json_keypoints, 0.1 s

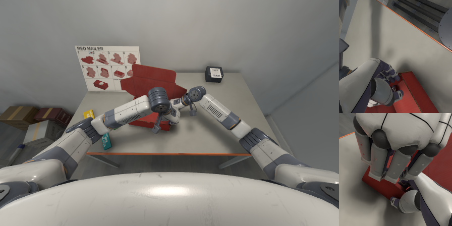R 502 -17 814, 1 7 -100, 8 99 7, 5, tips 15 44 123, 21 64 124, 4 63 124, -12 63 121, -27 64 109. L 425 15 880, 31 36 -88, 4 92 39, 25, tips 15 -27 125, 21 -65 125, 4 -70 127, -13 -67 122, -28 -69 109. Base. Head 0 56. Camera 117 0 1406, 56 0 -83, 0 -100 0
{"right": {"points": [501.4, -26.3, 933.9, 501.5, -29.8, 813.3, 503.4, -5.2, 815.2], "thumb": [15.0, 43.8, 122.8], "index": [20.8, 63.7, 124.3], "middle": [4.2, 63.2, 123.8], "ring": [-12.1, 62.8, 120.6], "little": [-26.9, 64.0, 108.6]}, "left": {"points": [388.2, -28.1, 985.9, 426.1, 36.1, 889.2, 424.1, -5.4, 871.4], "thumb": [14.6, -27.5, 124.6], "index": [21.1, -65.3, 125.4], "middle": [3.7, -70.1, 127.1], "ring": [-12.6, -67.1, 121.8], "little": [-27.6, -68.8, 109.1]}, "base": [0.0, 0.0, 0.000], "head": [0.000, 0.976]}

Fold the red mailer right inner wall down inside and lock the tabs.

{"right": {"points": [502.9, -25.5, 931.4, 502.8, -26.7, 811.0, 504.3, -6.8, 812.5], "thumb": [13.2, 54.8, 118.3], "index": [20.7, 56.0, 121.8], "middle": [3.8, 58.7, 121.8], "ring": [-12.0, 61.9, 120.4], "little": [-26.9, 63.8, 108.5]}, "left": {"points": [389.6, -26.3, 964.1, 426.3, 48.2, 872.2, 423.4, -7.7, 846.4], "thumb": [15.1, -27.1, 124.9], "index": [25.7, -98.8, 125.4], "middle": [3.7, -69.7, 127.4], "ring": [-12.5, -67.0, 121.8], "little": [-27.7, -68.4, 109.2]}, "base": [0.0, 0.1, 0.000], "head": [-0.002, 0.976]}
